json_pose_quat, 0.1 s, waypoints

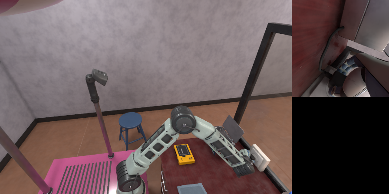R 1023 -59 59, 89 0 -46, -5 99 -10, 29, tips 14 18 104, 18 60 105, 5 59 105, -9 36 47, -18 36 43. Camera 353 -554 911, 6 84 -54, 99 -11 -5
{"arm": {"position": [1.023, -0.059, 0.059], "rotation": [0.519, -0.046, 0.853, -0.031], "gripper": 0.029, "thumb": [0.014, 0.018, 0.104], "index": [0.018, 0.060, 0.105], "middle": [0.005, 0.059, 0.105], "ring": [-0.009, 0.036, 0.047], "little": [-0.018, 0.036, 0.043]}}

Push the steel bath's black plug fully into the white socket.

{"arm": {"position": [1.032, -0.060, 0.057], "rotation": [0.521, -0.047, 0.852, -0.033], "gripper": 0.015, "thumb": [0.016, 0.066, 0.075], "index": [0.016, 0.031, 0.093], "middle": [0.004, 0.033, 0.091], "ring": [-0.009, 0.035, 0.047], "little": [-0.018, 0.035, 0.043]}}
